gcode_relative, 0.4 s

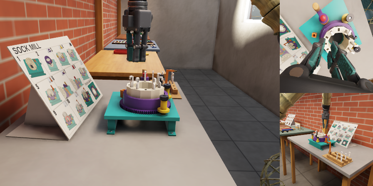R 696 -63 224, 0 0 -100, -67 74 0, 17. Base. Camera 657 752 346, 3 -95 -30, -100 -4 3

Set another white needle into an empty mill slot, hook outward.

G91 G1 X-36.0 Y-105.2 Z-7.8 A0.3 B-0.3 C14.2 S20.4
